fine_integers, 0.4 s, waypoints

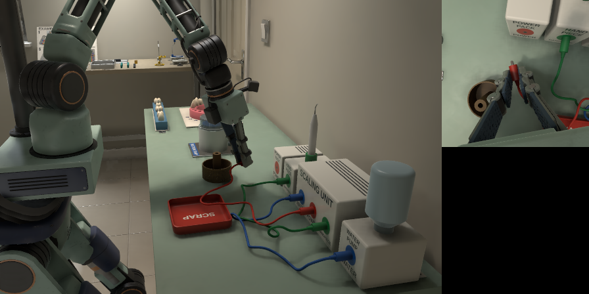R 457 -27 75, 33 9 -94, 40 -92 5, 14. Base. Camera 222 -914 450, 18 92 -35, 98 -20 0
45734,-2700,7524,-30063,-6333,-5361,1447,0,0,0

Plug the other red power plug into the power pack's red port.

48089,-2892,6265,-30628,-1797,-6637,0,10,-2,1
